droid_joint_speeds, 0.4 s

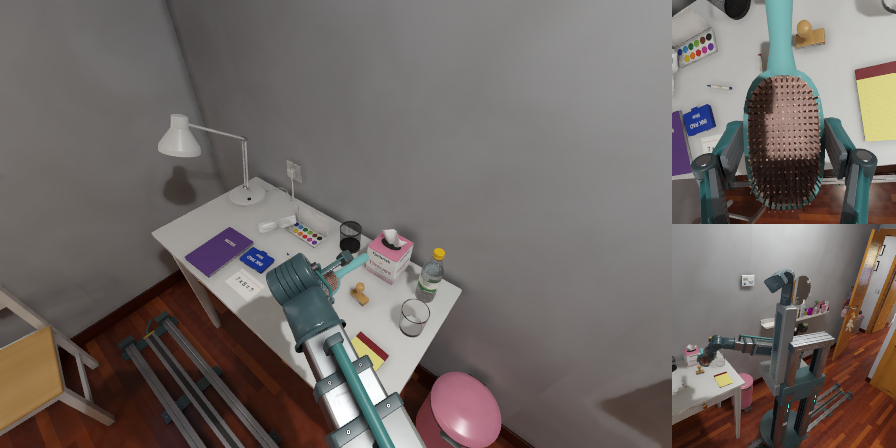R joints -81 102 34 38 -22 -77 -96, 233 592 1008, 43 34 -83, 3 -93 -37, 68. Torso joints 597. Base. Head 52 42. Camera 6 236 1593, 46 59 -67, 79 -61 0

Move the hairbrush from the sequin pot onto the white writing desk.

[-0.06, -0.26, 0.029, 0.029, 0.00, 0.00, -0.54, 0.40, 0.000, 0.000, 0.000, 0.000, 0.00, 0.00]
